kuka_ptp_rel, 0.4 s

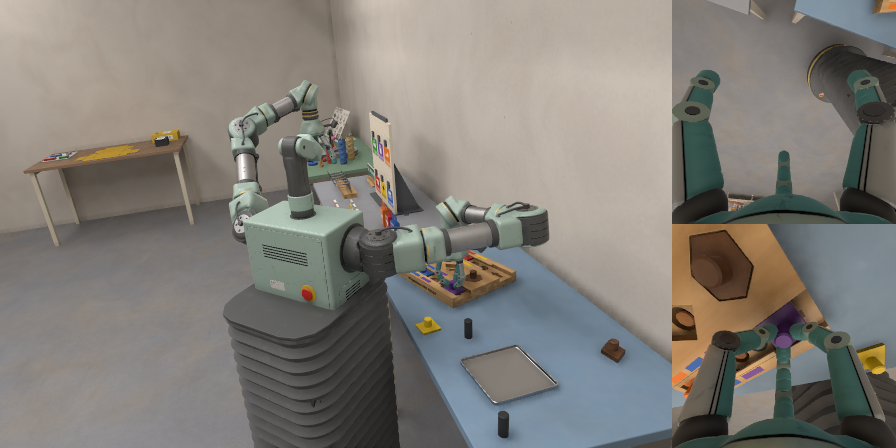R joints 96 55 -102 125 -122 99 44, 399 -249 877, 0 0 -100, -100 6 0, 16, tips 0 -17 146, 14 8 146, -14 7 146. L joints 140 36 -122 69 -103 133 -113, 502 317 1216, 0 0 -100, 0 -100 0, 142, tips 0 82 147, 71 -41 147, -71 -41 147. Torso joints 309. Base. Camera -870 -787 1648, 74 56 -37, 57 -82 -11

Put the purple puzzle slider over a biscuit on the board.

R: PTP_REL {A1 -0.27, A2 -1.46, A3 0.34, A4 -0.74, A5 0.08, A6 0.04, A7 0.71}
R: GRIP(1.5)
